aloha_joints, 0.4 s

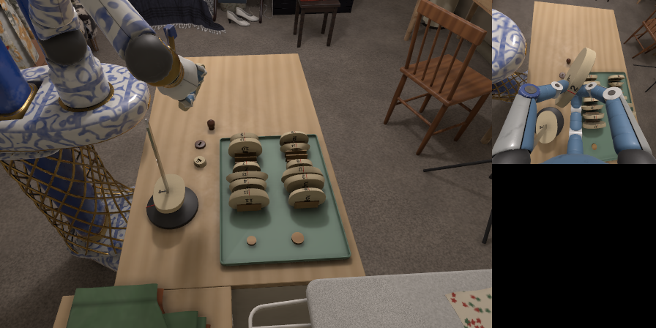R joints 54 25 5 97 32 89 -27, 394 -186 343, 14 69 -71, 87 -42 -24, 8, tips 0 -17 144, 6 8 140, -6 8 141. Torso joints 590. Base. Camera 475 -846 803, 5 66 -75, 100 -8 0
[0.950, 0.431, 0.092, 1.701, 0.561, 1.554, -0.479, 0.06, 0.000, -0.017, 0.144, 0.006, 0.008, 0.140, -0.006, 0.008, 0.141, 0.590, 0.000, 0.000, 0.000]

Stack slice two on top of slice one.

[1.085, 0.354, -0.018, 1.856, 0.764, 1.628, -0.235, 0.11, 0.000, 0.010, 0.128, -0.016, -0.009, 0.120, 0.016, -0.009, 0.120, 0.590, 0.000, 0.000, 0.000]
